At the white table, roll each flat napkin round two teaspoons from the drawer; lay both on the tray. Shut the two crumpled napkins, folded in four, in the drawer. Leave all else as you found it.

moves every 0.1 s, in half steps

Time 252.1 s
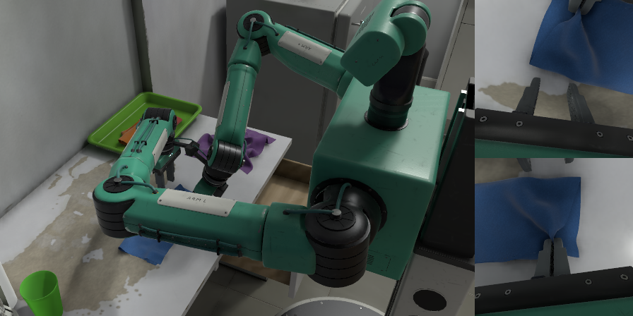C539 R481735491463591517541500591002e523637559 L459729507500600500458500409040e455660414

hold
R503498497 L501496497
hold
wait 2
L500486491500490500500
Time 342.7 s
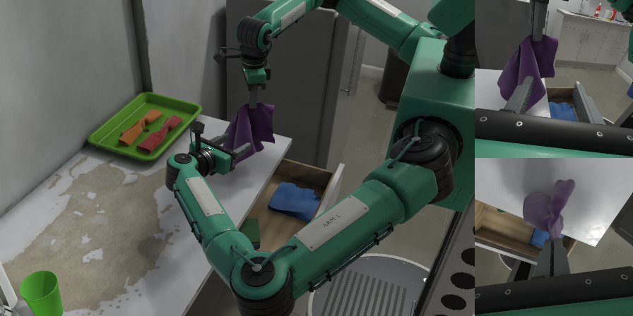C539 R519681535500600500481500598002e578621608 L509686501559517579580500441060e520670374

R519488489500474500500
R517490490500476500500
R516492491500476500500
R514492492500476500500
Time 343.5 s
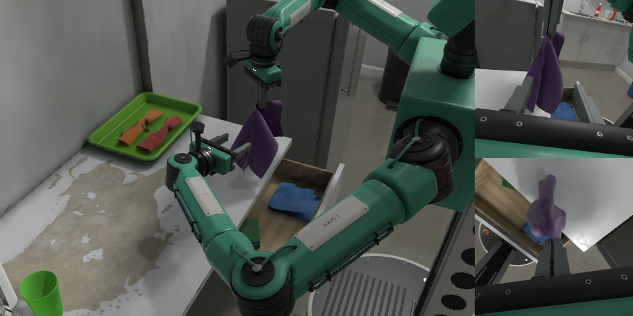C539 R525678531500600500448500585002e578621608 L509686501559517579580500441060e520670374

R514494492500476500500
R514496492500476500500
R512496492500478500500
R512496492500478500500
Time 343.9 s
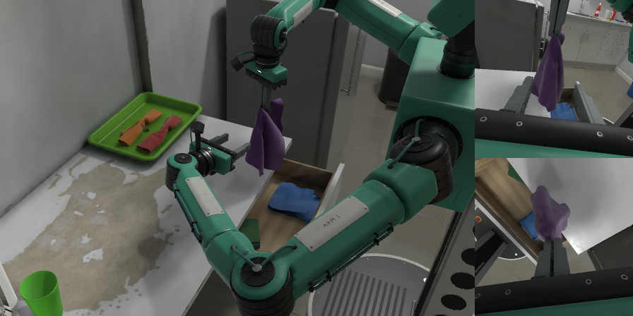C539 R527677529500600500434500575002e577622607 L509686501559517579580500441060e520670374

R510498493499478498500
R507498497500486500500
R504498500500494500500
hold
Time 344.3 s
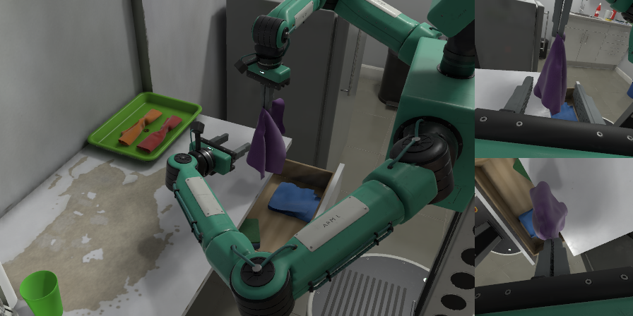C539 R528677528500600500426500568002e577622607 L509686501559517579580500441060e520670374

hold
hold
hold
hold
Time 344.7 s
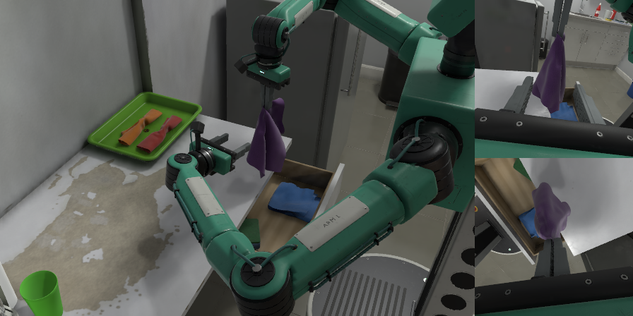C539 R528677528500600500426500568002e577622607 L509686501559517579580500441060e520670374

R503498503
hold
hold
hold
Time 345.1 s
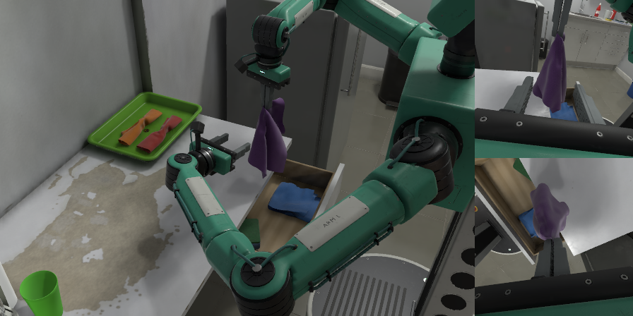C539 R528677528500600500426500568002e577622607 L509686501559517579580500441060e520670374

hold
hold
hold
hold
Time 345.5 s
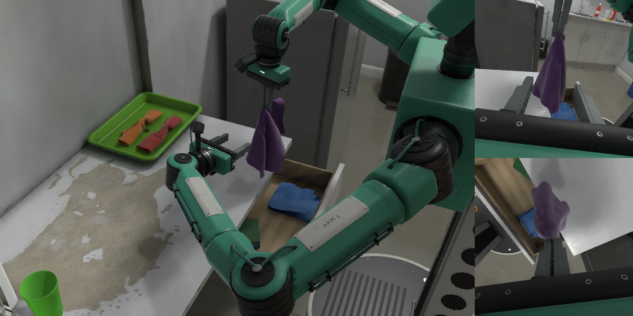C539 R528677528500600500426500568002e577622607 L509686501559517579580500441060e520670374

hold
hold
hold
hold
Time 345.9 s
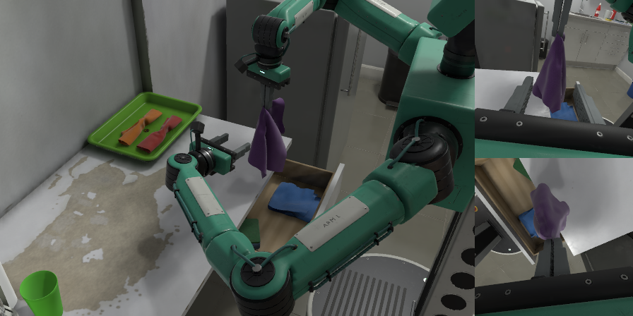C539 R528677528500600500426500568002e577622607 L509686501559517579580500441060e520670374

hold
hold
R503494503498510501500
R502488504498522501500
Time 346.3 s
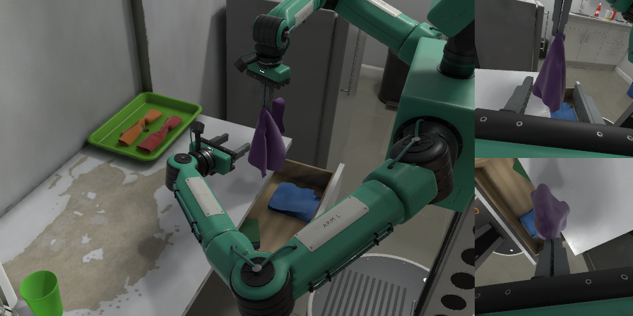C539 R528677528500600500430500571002e577622608 L509686501559517579580500441060e520670374

R503484505500528500500
R502484504500528500500e502484495
R502488504500526500500
R502490504501526502500
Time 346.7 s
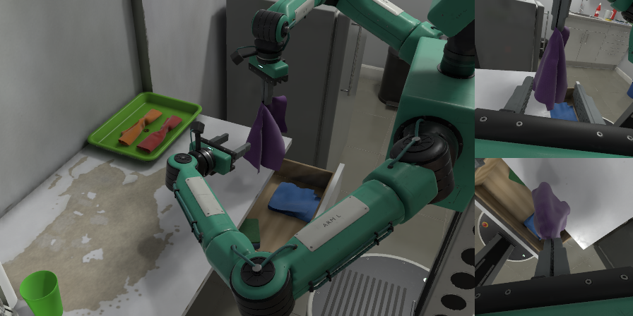C539 R528674529500600500445500584002e579619608 L509686501559517579580500441060e520670374

R502490504501530502500
R502490504500532500500
R502492504500532500500
R502494504500534500500
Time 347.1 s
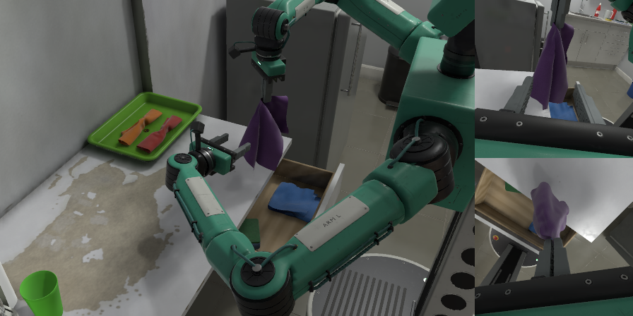C539 R528673529500600500463500593002e579617607 L509686501559517579580500441060e520670374

R502494504500534500500
R502492504500532500500e503488497
R501492502500534500500e505484496
R501494502500534500500
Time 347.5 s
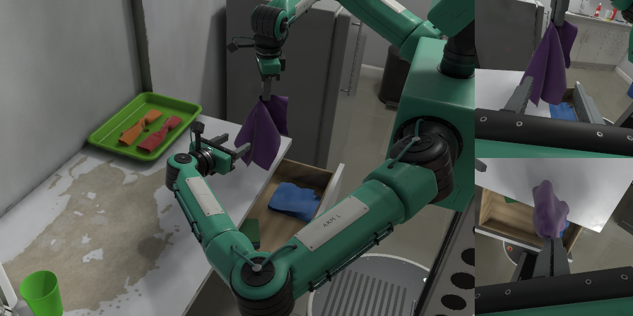C539 R528671530500600500490500600002e580614607 L509686501559517579580500441060e520670374

R501494502500532500500
R502494504501532502500
R502494504501534502500
R503496503500534500500
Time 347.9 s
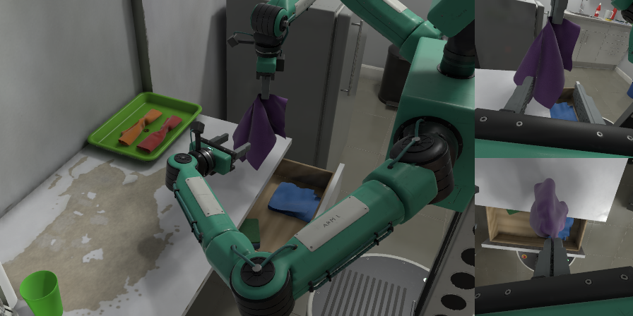C539 R527670530500600500515500599002e581612607 L509686501559517579580500441060e520670374

R503496503500532500500
R501496502500532500500
R501494502500534500500e503488497
R501494502500534500500
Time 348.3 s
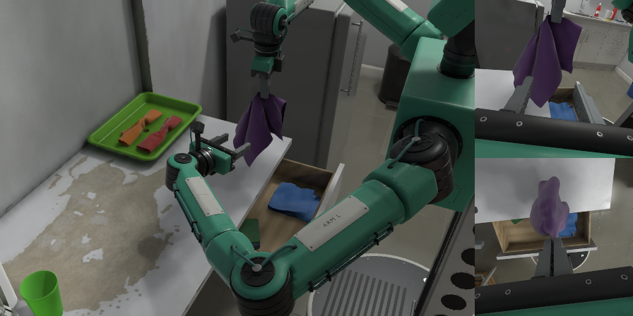C539 R527670530500600500538500592002e582610606 L509686501559517579580500441060e520670374

R503496501501532502500
R503498503501532502500
R503498503500534500500
R503496501498534501500
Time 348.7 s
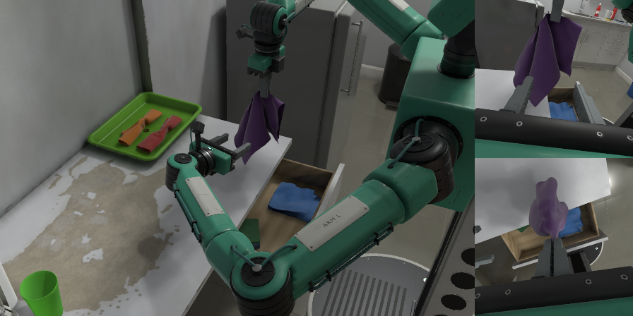C539 R527670531500600501557499582002e582608605 L509686501559517579580500441060e520670374

R502498499498532501500e502488495
R503498501500532500500
R503498501500534500500 L503498501
R503498501500534500500
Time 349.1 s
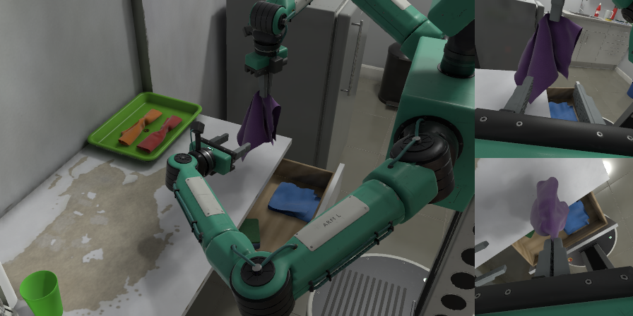C539 R527670530500600500577500564002e583606605 L509686501559517579580500441060e520670374

R503498501500534500500
R503498501501532502500
R503498501501532502500
R503498501500532500500
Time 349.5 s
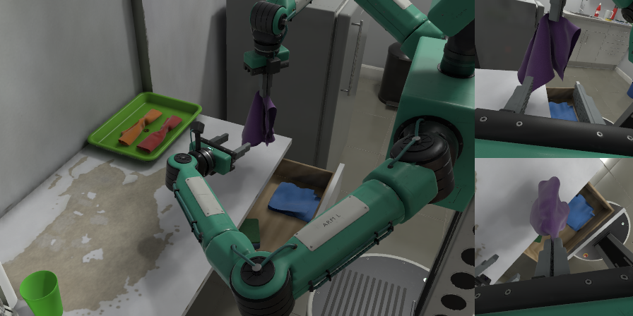C539 R527670531500600500590500544002e584604604 L509686501559517579580500441060e520670374

R503498501500534500500
R503498501500534500500e503488492
R503498501500532500500
R503498501500532500500
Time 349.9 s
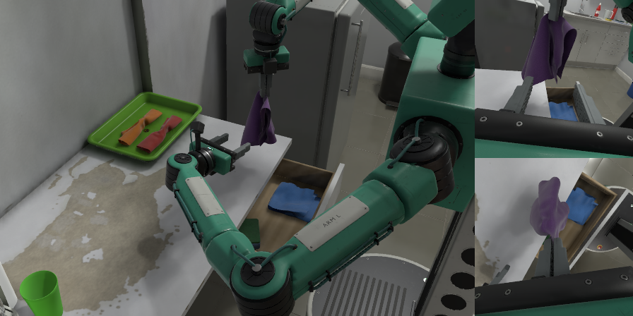C539 R527670531500600500598500521002e585601603 L509686501559517579580500441060e520670374

R503498501500534500500
R503498501501534502500
R503498501501532502500
R504498500500532500500e503488492
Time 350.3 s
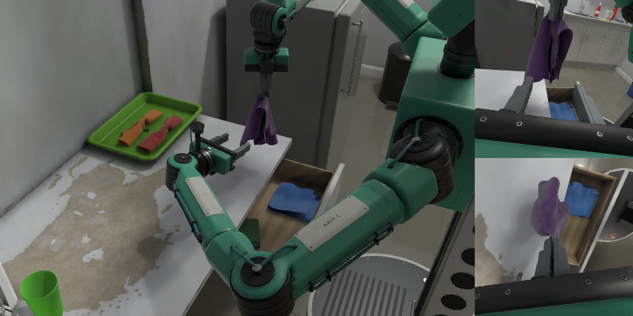C539 R527670531500600500600500496002e586599602 L509686501559517579580500441060e520670374

R503498501500532500500
R503498501500534500500
R503498501500534500500
R503500501500532500500
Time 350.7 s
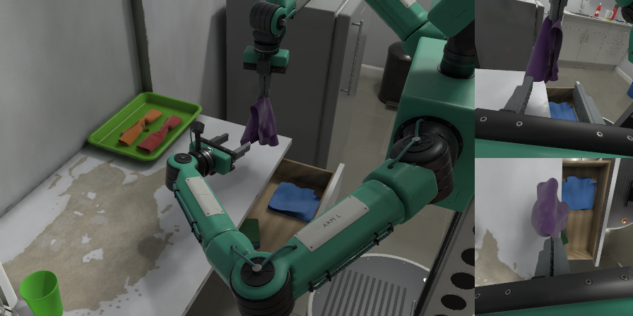C539 R527670531501600500596499472002e587596600 L509686501559517579580500441060e520670374

R503498501501528502500
R503498501501524502500
R504498500500520500500
R504498500500520500500
